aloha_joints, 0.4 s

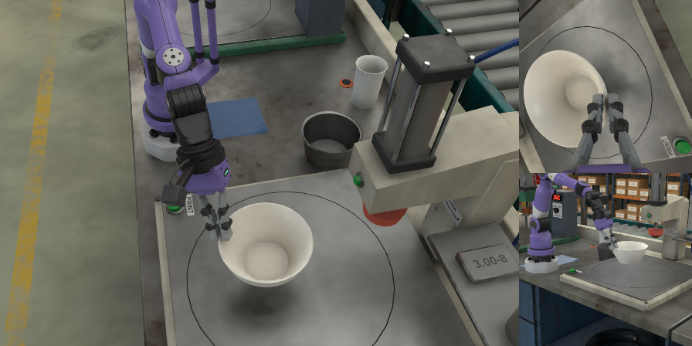R joints 41 9 104 -6 41 34, 308 -239 967, 38 -23 -90, -89 -37 -28, 5. Camera 573 -551 1567, -35 56 -75, 84 54 1
[0.711, 0.159, 1.823, -0.096, 0.708, 0.599, 0.06]

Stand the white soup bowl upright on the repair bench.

[0.661, 0.056, 1.933, -0.143, 0.693, 0.568, 0.00]
